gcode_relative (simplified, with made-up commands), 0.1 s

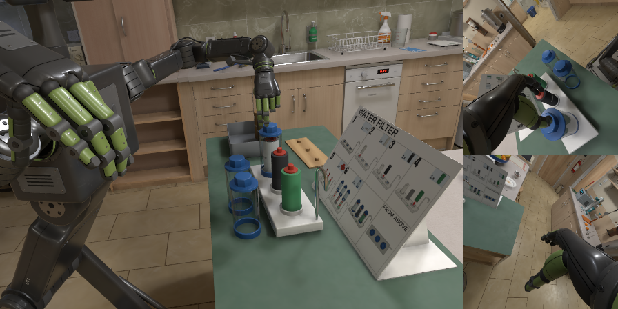R 310 -382 462, 0 0 -100, 100 0 0, 96, tips 15 -12 123, 21 106 124, 4 106 125, -13 107 122, -28 104 102. L 420 341 246, 2 1 -100, -16 99 1, 59, tips 15 -10 125, 24 -83 125, 6 -84 125, -10 -40 64, -22 -39 58. Base. Camera 543 -652 595, -21 88 -42, 98 19 -9

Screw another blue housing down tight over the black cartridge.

T1 G91 G1 X-0.6 Y0.0 Z0.1
T2 G91 G1 X-8.7 Y-19.2 Z0.7 A-0.2 B-0.3 C7.3 S58.4
